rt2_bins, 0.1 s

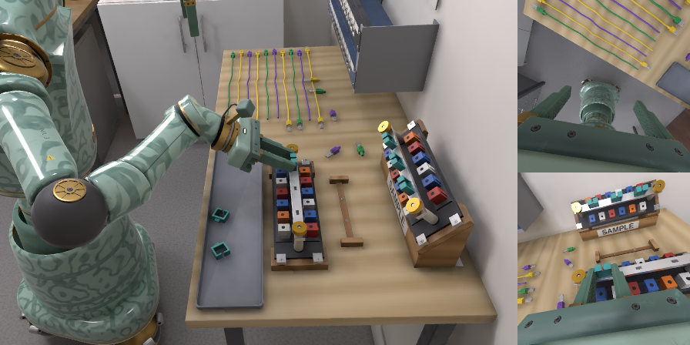R 568 -364 88, 84 -24 -49, -27 -96 1, 27. L 457 49 228, 0 0 -100, 0 -100 0, 110. Camera 360 -968 625, 18 72 -67, 96 -27 -4

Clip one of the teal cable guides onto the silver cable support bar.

0 128 128 125 128 128 128 255 128 128 128 128 128 128 0
